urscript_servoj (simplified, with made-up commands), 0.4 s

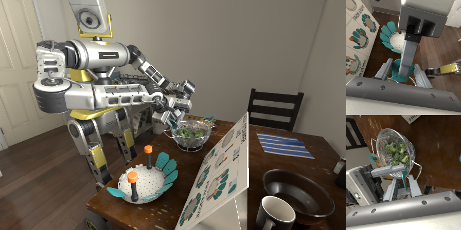R joints 68 31 -83 92 95 -53 52, 454 18 185, -1 64 -76, -1 -76 -64, 28. L joints 38 27 -41 92 83 -73 -54, 455 20 182, -1 -76 -64, -100 2 0, 57. Torso joints 463. Base. Camera 796 -573 484, -46 81 -37, 87 49 1
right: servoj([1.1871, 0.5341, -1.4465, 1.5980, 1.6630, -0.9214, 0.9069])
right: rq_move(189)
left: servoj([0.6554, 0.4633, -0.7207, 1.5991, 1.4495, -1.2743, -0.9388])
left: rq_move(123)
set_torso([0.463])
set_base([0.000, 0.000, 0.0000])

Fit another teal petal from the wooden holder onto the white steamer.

right: servoj([1.1833, 0.5324, -1.4472, 1.5942, 1.6597, -0.9172, 0.9044])
left: rq_move(135)
set_base([0.000, 0.000, -0.0005])
